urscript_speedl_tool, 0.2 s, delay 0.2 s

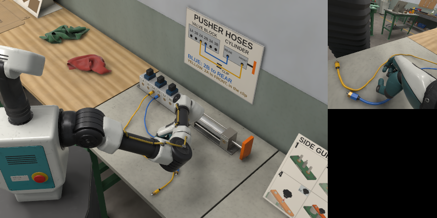R -1 1315 1140, -9 90 -42, -98 0 20, 11, tips 18 29 107, 18 65 108, 6 43 74, -10 40 66, -22 39 59. Base. Camera 1361, 0 68 73, 100 0 0

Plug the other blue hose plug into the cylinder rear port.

speedl(in_tool([0.002, 0.000, 0.000, 0.00, 0.00, 0.00]), a=5)
rq_move(227)
set_thumb([0.000, 0.000, 0.000])
set_index([0.000, 0.000, 0.000])
set_middle([0.000, 0.000, 0.000])
set_ring([0.000, 0.000, 0.000])
set_little([0.000, 0.000, 0.000])
set_base([-0.093, -0.111, 0.13])
